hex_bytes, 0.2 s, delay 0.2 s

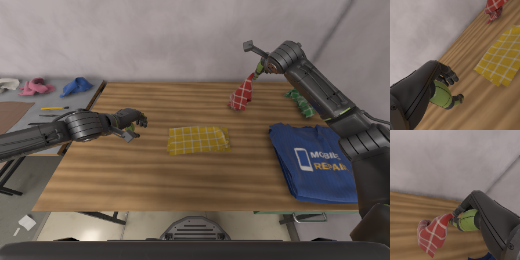R 254 353 562, -10 94 33, 44 -26 86, 0, tips 14 41 125, 17 50 125, 6 45 63, -10 44 56, -22 42 51. L -214 461 359, 5 98 17, -33 18 -93, 32, tips 15 -23 125, 21 -71 125, 4 -70 125, -13 -71 121, -27 -72 109. Base. Head 0 52. Camera 1383, 0 79 61, 100 0 0

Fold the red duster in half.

85D8396BC7817B7736FFF800800800800800800800800800800800800800800800800800800800800800A9A800800800800800800800800800800800800800800800800800800800800
